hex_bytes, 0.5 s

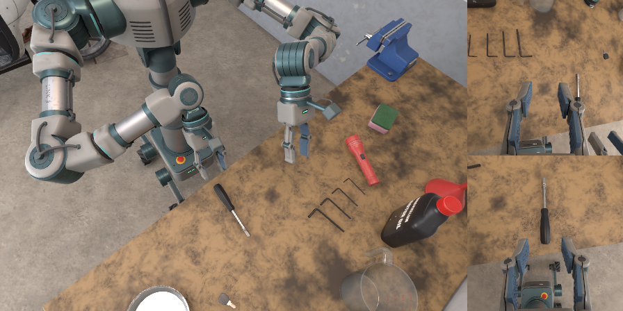R -23 669 312, 28 85 -44, -83 -1 -55, 48. L 179 593 321, 16 79 -58, -80 -24 -55, 38. Base. Camera 789, 4 88 46, 100 -4 0

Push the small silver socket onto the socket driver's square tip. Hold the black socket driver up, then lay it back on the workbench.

done
